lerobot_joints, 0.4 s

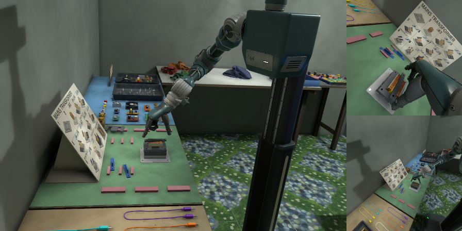R joints -19 55 -21 125 4 -58 62, 366 -253 108, 1 -1 -100, 99 -16 1, 71, tips 15 -12 123, 18 103 125, 5 45 91, -10 40 66, -21 39 59. Torso joints 870. Base. Camera 897 803 644, -47 -81 -35, -88 48 7
{"j1.pos": -19.2, "j2.pos": 54.7, "j3.pos": -21.1, "j4.pos": 124.6, "j5.pos": 4.1, "j6.pos": -58.4, "j7.pos": 61.6, "grip.pos": 74, "thumb_x.pos": 15.3, "thumb_y.pos": -12.1, "thumb_z.pos": 123.1, "index_x.pos": 18.2, "index_y.pos": 103.1, "index_z.pos": 124.9, "middle_x.pos": 5.4, "middle_y.pos": 45.0, "middle_z.pos": 90.6, "ring_x.pos": -9.8, "ring_y.pos": 40.3, "ring_z.pos": 66.2, "little_x.pos": -21.3, "little_y.pos": 39.4, "little_z.pos": 59.1, "t1.pos": 869.6, "forward.pos": 0.0, "left.pos": 0.0, "turn_left.pos": 0.0}

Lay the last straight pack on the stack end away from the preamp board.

{"j1.pos": -19.2, "j2.pos": 54.7, "j3.pos": -21.2, "j4.pos": 124.6, "j5.pos": 4.1, "j6.pos": -58.4, "j7.pos": 61.6, "grip.pos": 100, "thumb_x.pos": 15.3, "thumb_y.pos": -11.8, "thumb_z.pos": 123.0, "index_x.pos": 24.2, "index_y.pos": 106.1, "index_z.pos": 123.9, "middle_x.pos": 6.0, "middle_y.pos": 106.3, "middle_z.pos": 125.7, "ring_x.pos": -9.9, "ring_y.pos": 39.9, "ring_z.pos": 65.8, "little_x.pos": -21.1, "little_y.pos": 39.4, "little_z.pos": 59.1, "t1.pos": 869.7, "forward.pos": 0.0, "left.pos": 0.0, "turn_left.pos": 0.0}
